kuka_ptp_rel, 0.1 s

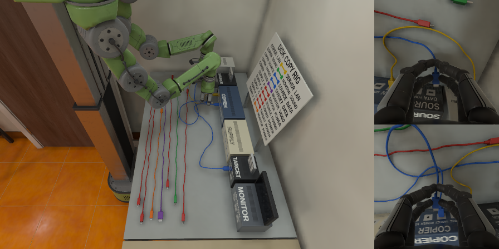R joints -35 16 4 86 129 138 79, 434 54 871, -4 -1 -100, 11 99 -1, 0, tips 19 -5 145, 18 5 146, -18 11 145, -18 -15 146. L joints 8 -21 52 70 134 129 44, 431 249 869, -3 -1 -100, -14 99 0, 0, tips 18 0 146, 18 -8 147, -18 -14 145, -18 12 145. Torso joints 795. Base. Camera 305 -776 1677, 3 63 -77, 100 -1 2

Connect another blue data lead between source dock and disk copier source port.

R: PTP_REL {A1 -0.54, A2 2.98, A3 -1.34, A4 -3.66, A5 2.52, A6 -3.43, A7 0.64}
L: PTP_REL {A1 -0.15, A2 1.58, A3 -0.86, A4 -1.50, A5 0.64, A6 -1.16, A7 -2.13}
L: GRIP(0.3)
